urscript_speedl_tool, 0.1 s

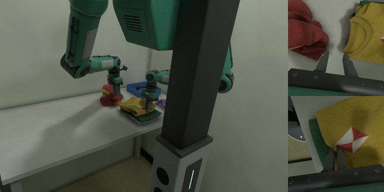R 68 541 1091, -6 100 -5, -62 0 79, 7. L -131 494 1192, 13 99 11, 61 0 -79, 35. Base. Camera 603, 3 38 92, 100 -9 0

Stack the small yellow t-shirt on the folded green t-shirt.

speedl(in_tool([0.000, 0.000, 0.000, 0.00, 0.00, 0.00]), a=5) # right
rq_move(237) # right
speedl(in_tool([0.000, 0.000, 0.000, 0.00, 0.00, 0.00]), a=5) # left
rq_move(173) # left
set_base([0.000, 0.000, 0.00])
